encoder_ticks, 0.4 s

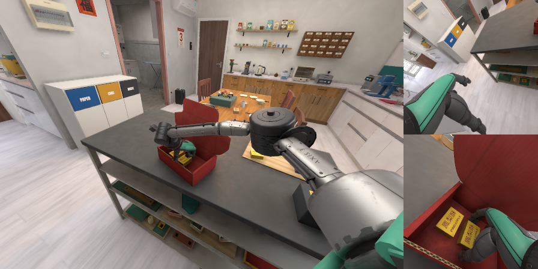R joints 100 25 -109 75 64 -91 120, 606 -188 19, 0 -1 -100, 40 -92 0, 75, tips 15 2 124, 24 92 125, 6 92 126, -10 41 62, -21 39 56. L joints 30 61 7 126 62 -100 28, 448 334 208, 0 0 -100, -100 0 0, 96, tips 15 12 123, 23 -106 124, 6 -106 125, -10 -40 66, -22 -39 60. Torso joints 238. Base. Head -25 25. Camera 143 -39 462, 76 -38 -53, -42 -91 6
3180,2329,809,2907,2773,1008,3419,75,15,2,124,24,92,125,6,92,126,-10,41,62,-21,39,56,2392,2741,2133,3481,2756,915,2366,96,15,12,123,23,-106,124,6,-106,125,-10,-40,66,-22,-39,60,238,0,0,2048,1763,2333

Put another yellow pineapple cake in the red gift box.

3200,2338,822,2923,2781,986,3410,75,15,1,124,24,92,125,6,92,126,-10,41,64,-21,39,58,2391,2741,2134,3481,2756,914,2366,96,15,12,123,23,-106,124,6,-106,125,-10,-40,66,-21,-38,60,238,0,0,2048,1764,2333
